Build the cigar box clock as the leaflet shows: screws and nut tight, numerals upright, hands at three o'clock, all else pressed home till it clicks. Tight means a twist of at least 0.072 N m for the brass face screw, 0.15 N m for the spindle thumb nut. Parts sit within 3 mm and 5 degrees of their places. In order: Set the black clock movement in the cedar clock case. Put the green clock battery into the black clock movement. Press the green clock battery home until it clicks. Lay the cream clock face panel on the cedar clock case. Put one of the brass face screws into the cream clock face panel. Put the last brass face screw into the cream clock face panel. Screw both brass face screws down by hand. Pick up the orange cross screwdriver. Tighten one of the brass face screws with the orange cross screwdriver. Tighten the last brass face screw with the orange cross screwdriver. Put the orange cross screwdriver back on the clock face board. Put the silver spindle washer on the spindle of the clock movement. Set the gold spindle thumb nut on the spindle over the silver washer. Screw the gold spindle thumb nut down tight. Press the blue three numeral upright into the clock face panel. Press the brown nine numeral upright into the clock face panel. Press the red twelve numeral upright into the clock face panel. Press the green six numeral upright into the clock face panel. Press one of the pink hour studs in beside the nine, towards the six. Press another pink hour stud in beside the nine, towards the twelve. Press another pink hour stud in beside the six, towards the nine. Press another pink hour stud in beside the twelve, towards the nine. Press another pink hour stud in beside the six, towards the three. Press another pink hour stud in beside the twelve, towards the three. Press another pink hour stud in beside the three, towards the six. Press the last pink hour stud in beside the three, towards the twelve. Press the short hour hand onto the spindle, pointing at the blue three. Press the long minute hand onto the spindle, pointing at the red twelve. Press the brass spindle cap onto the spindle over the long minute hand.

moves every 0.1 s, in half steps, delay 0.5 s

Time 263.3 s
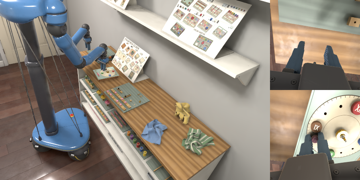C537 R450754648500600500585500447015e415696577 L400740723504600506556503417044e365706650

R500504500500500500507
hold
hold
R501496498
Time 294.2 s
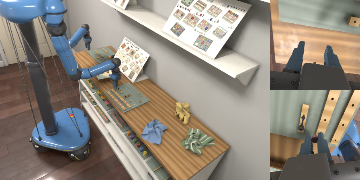C537 R483749584500600500456500410015e412704548 L400740723504600506556503417044e365706650

R448500585502504501500
R450500586502504501500
R452502580502506501500
R461512560
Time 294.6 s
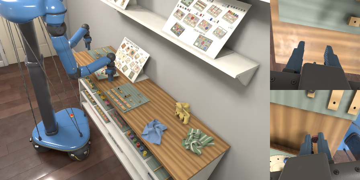C537 R470749605500600499451500413015e411704553 L400740723504600506556503417044e365706650

R477520541500502500500
R489514519
hold
R500500500502500501500
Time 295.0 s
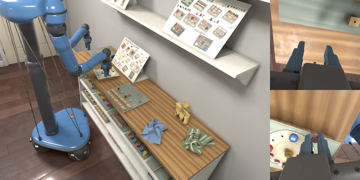C537 R458749624500600500447500415015e411702560 L400740723504600506556503417044e365706650

hold
hold
R500508500
R502516501500502500500
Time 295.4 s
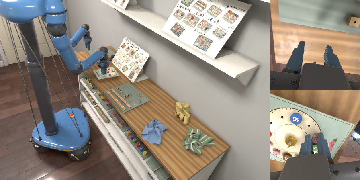C537 R455752629500600499447500415015e411702563 L400740723504600506556503417044e365706650

R502516501
R500514500
R500510500
hold
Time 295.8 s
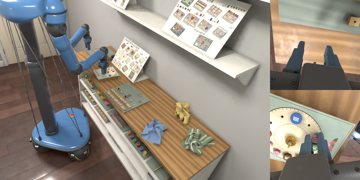C537 R455753629500600500446500416015e411702563 L400740723504600506556503417044e365705650

R500502500
R500494500
R500492500
hold
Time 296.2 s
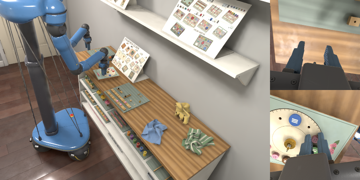C537 R455755629500600500446500416015e412702563 L399740723504600506556503417044e365705650

hold
hold
hold
hold
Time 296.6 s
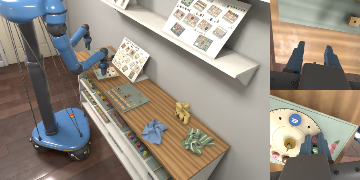C537 R455755629500600500446500416015e411702563 L400740723504600506556503417044e365706650

R500502500
R500506500500500500514
R500504500500500500507
hold
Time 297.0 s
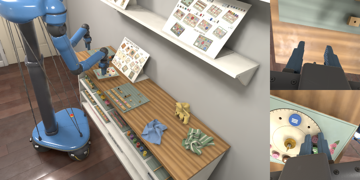C537 R455754629500600500446500416015e412702563 L400740723504600506556503417044e365706650

hold
hold
hold
R499496496
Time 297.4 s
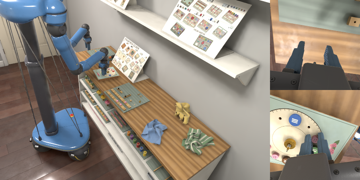C537 R455755629500600500446500416017e412702563 L400740723504600506556503417044e365705650

R503482486500506500500
R513470471500512500504
R527476442500518500500
R537492416500524500500
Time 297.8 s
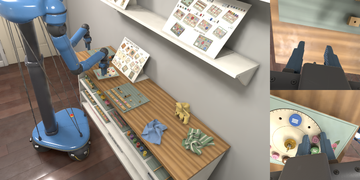C537 R455755630500600500446500416022e412702563 L400740723504600506556503417044e365706650

R542500402500528500500
R544500401500528500500
R542500402498526499500
R542500402498526499500
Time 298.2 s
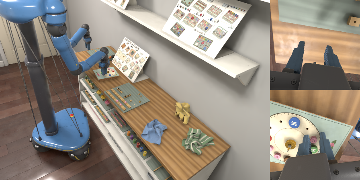C537 R457751625500600500441500420022e411703559 L399740723504600506556503417044e365705650

R544500403498526499500
R544500403498528499500
R544500403498528499500
R544500403498526499500
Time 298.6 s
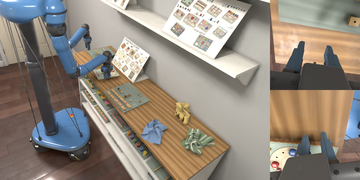C537 R467750603500600501425500434026e408705549 L400740723504600506556503417044e365705650

R544502403498526499500
R544500403500526500500
R544500403500526500500
R543500405498526499500
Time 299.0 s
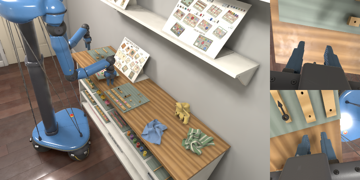C537 R476750582500600500413500451026e407705544 L400740723504600506556503417044e365706650

R538504418498524499500
R529506436498520499500
R517504466
R506500489498504499500
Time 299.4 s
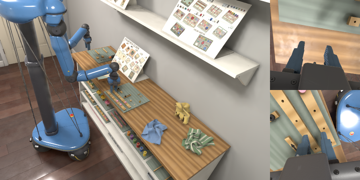C537 R486750560500600501405500469026e410705542 L400740723504600506556503417044e365705650

hold
hold
hold
hold
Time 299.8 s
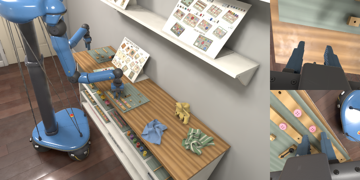C537 R493751544500600501401500485026e414704540 L400740723504600506556503417044e365706650

R500516500500498500500
R500532500
R499532502
R499522502
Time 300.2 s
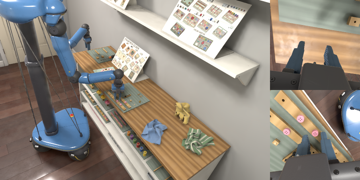C537 R493751544500600500401500486026e414704540 L400740723504600506556503417044e365706650

R498512499
hold
hold
R500498500500498500474
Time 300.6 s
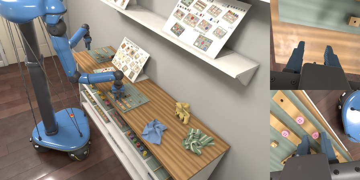C537 R493756544500600500401500485026e414704540 L400740723504600506556503417044e365706650

hold
hold
hold
R500500500
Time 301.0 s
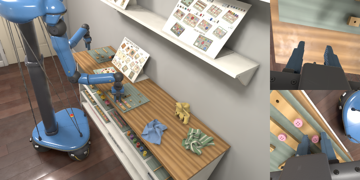C537 R493758544500600500401500485026e414704540 L400740723504600506556503417044e365706650

hold
R500496500
R500474500500502500500
R500454506
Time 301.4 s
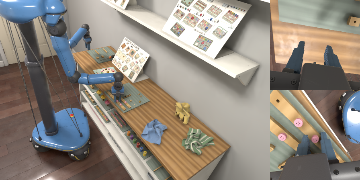C537 R493758544500600500401500484018e414704540 L400740723504600506556503417044e365706650

R491458542500504500500
R486472580500506500500
R482486598499506502500
R482494602500506500500
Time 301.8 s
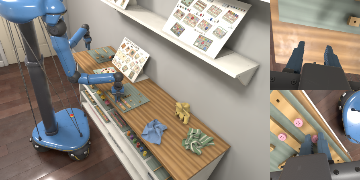C537 R493757544500600500401500485015e414704540 L400740723504600506556503417044e365706650

R483500605502506501500
R483502605502506501500
R482500602502506501500
R482500602502506501500
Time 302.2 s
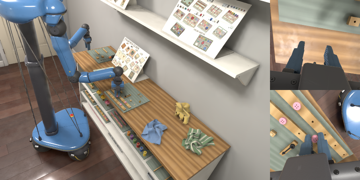C537 R491749559500600499401500489015e414704543 L399740723504600506556503417044e365706650

R483500605
R483500606503504499500
R482500604503506499500
R482500604500506500500
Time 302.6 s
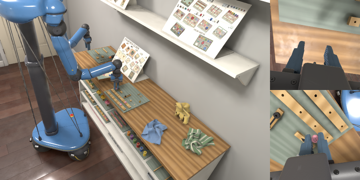C537 R487749579500600499400500493015e416704548 L400740723504600506556503417044e365706650

R483500605500506500500
R484500603502506501500
R482500602502506501500
R483500600502506501500
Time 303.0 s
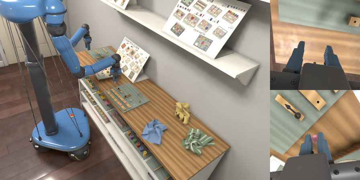C537 R483749602500600500400500496015e419701557 L400740723504600506556503417044e365706650

R487510578
R490520552503502499500
R496514524
R500502506
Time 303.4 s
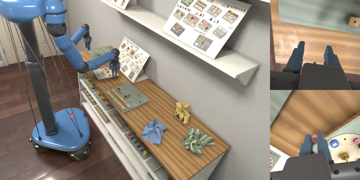C537 R479749625500600499400500501015e425696570 L400740723504600506556503417044e365706650

R500500500500500500500
hold
hold
R500508500
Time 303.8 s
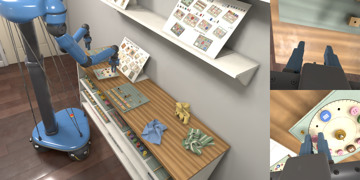C537 R476752641500600500400500504015e427692578 L400740723504600506556503417044e365706650

R500516500
R500516500
R502514501
hold
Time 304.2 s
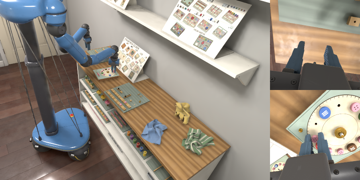C537 R476752641500600500400500504015e427692578 L400740723504600506556503417044e365706650

hold
R500500500
R500492500
hold
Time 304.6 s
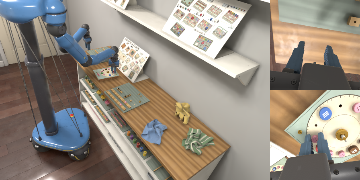C537 R477755641500600500400500504015e427691578 L400740723504600506556503417044e365705650

hold
hold
hold
R500496500
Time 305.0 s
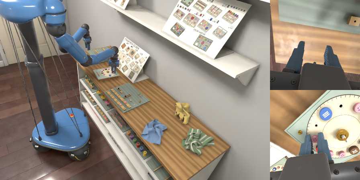C537 R477755641500600500400500504015e427691578 L400740723504600506556503417044e365706650

hold
hold
R500502500
R498506499500498500514
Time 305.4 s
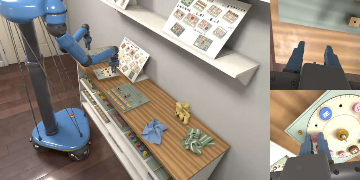C537 R477754641500600500400500504015e427691578 L400740723504600506556503417044e365706650

R498504499500498500507
hold
hold
hold
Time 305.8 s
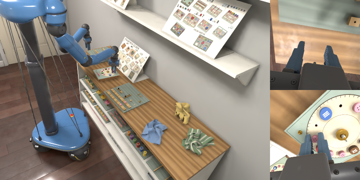C537 R477754641500600500400500504015e427691578 L400740723504600506556503417044e365706650

hold
R501496498
R503482491500494500500
R507472479500484500504
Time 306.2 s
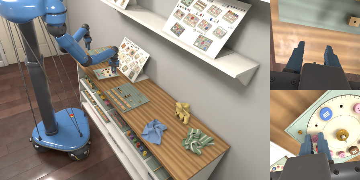C537 R477755641500600500400500503022e427691578 L400740723504600506556503417044e365705650

R513478458500474500500
R521490437500468500500
R525498426500464500500
R525500424499462502500
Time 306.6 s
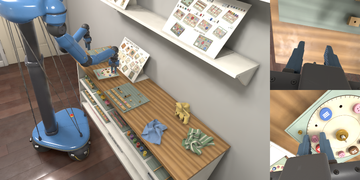C537 R477752640500600500400500499022e427692578 L400740723504600506556503417044e365706650

R525500426499462502500
R525500426498464499500
R525500426498464499500
R525500426500464500500
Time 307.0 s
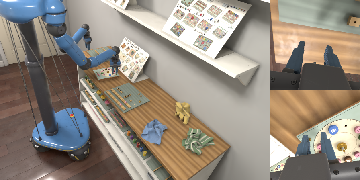C537 R481750628500600500402500478026e426696570 L400740723504600506556503417044e365706650

R525500426500464500500
R525500426498464499500
R525500426498464499500
R525500426500462500500
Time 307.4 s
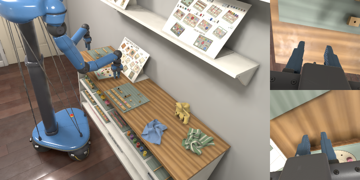C537 R487750609500600500415500448026e424699562 L400740723504600506556503417044e365706650

R525500426500462500500
R525500426498464499500
R525500426498464499500
R525500426500464500500
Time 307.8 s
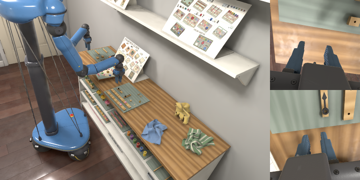C537 R492750595500600500430500429026e424701555 L400740723504600506556503417044e365706650

R525500426500464500500
R525498426498462499500
R525498426498462499500
R525500426500464500500
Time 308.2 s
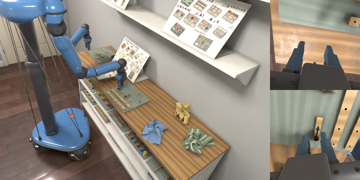C537 R498751578500600500453500412026e424701550 L400740723504600506556503417044e365706650

R527500427500464500500
R524500428498464499500
R521502435498466499500
R517506447498472499500
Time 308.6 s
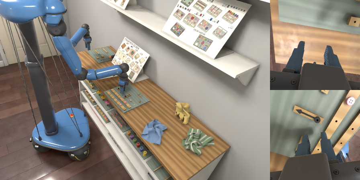C537 R503750561500600500480500402026e426701545 L400740723504600506556503417044e365706650

R511504470500484500500
R503500491500494500500
R500498500
hold
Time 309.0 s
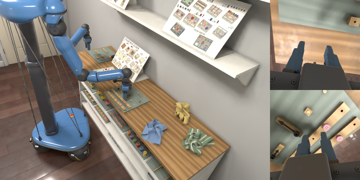C537 R509751544500600500510500400026e430700541 L400740723504600506556503417044e365706650

hold
hold
R499516502
R499530502
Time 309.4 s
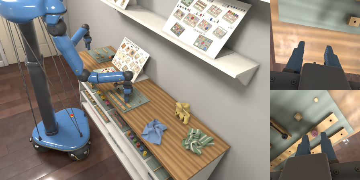C537 R510751542500600500515500401026e431699540 L400740723504600506556503417044e365706650

R498530499
R498522499
R500512500
R500504500
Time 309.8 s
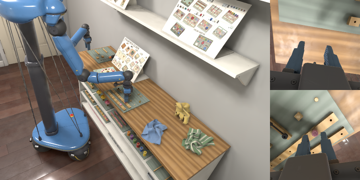C537 R510753542500600500514500401026e431699540 L400740723504600506556503417044e365705650

R500500500
R500500500500500500474
hold
hold
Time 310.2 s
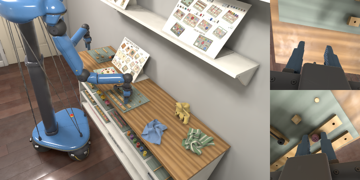C537 R510758542500600500514500401026e430699540 L400740723504600506556503417044e365706650

hold
R498494499
R500474500
R495454507500502500500
R478456537500504500500
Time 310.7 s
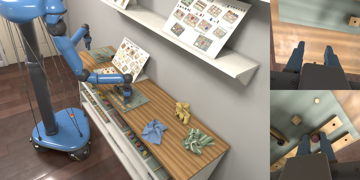C537 R510758542500600500514500401015e430699540 L400740723504600506556503417044e365706650

R460472569500506500500
R452486587500506500500
R448496592500504500500
R448500592500504500500
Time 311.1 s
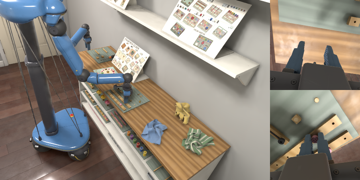C537 R510753543500600500514500401015e430700540 L400740723504600506556503417044e365705650

R450500592502506501500
R450502590502506501500
R448502592502506501500
R448500592502506501500
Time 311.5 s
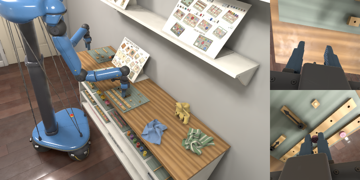C537 R501749558501600499510499401015e422702545 L400740723504600506556503417044e365706650

R450500592501506503500
R450500592501506503500
R450500592502504501500
R450500592502504501500
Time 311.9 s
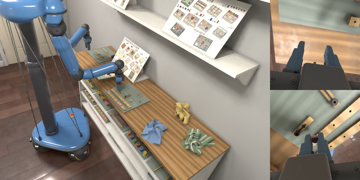C537 R490749578501600499506499400015e416703548 L400740723504600506556503417044e365706650

R450500590502506501500
R450500590502506501500
R451502589502504501500
R460512569500504500500
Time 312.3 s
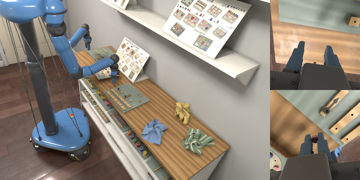C537 R477749601500600499501499400015e414703553 L400740723504600506556503417044e365706650

R474520548
R487514523
hold
hold
